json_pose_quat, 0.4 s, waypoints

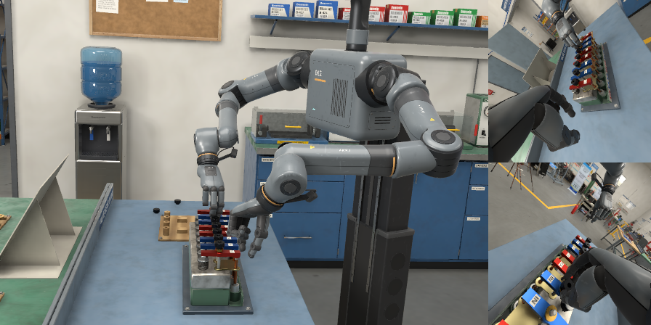R 448 -81 179, 0 -1 -100, 25 97 -1, 18, tips 17 31 123, 25 65 125, 6 65 124, -13 40 63. L 538 299 217, 17 4 -98, -25 97 0, 13, tips 16 -26 123, 25 -67 125, 6 -43 74, -13 -40 67. Base. Camera 1129 1417 719, -44 -87 -23, -89 45 5
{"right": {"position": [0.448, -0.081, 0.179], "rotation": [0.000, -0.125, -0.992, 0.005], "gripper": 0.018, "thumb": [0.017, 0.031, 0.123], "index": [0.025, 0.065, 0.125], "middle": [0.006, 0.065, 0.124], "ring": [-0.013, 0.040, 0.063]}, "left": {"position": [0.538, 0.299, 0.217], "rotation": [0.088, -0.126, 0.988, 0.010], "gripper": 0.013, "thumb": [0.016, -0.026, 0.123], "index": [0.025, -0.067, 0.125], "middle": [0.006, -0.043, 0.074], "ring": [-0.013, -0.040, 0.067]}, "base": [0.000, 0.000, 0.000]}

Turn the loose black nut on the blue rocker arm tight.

{"right": {"position": [0.449, -0.079, 0.178], "rotation": [0.000, -0.491, -0.871, 0.005], "gripper": 0.003, "thumb": [0.018, 0.039, 0.121], "index": [0.024, 0.059, 0.123], "middle": [0.006, 0.061, 0.122], "ring": [-0.013, 0.040, 0.059]}, "left": {"position": [0.539, 0.300, 0.217], "ring": [-0.013, -0.040, 0.066]}}
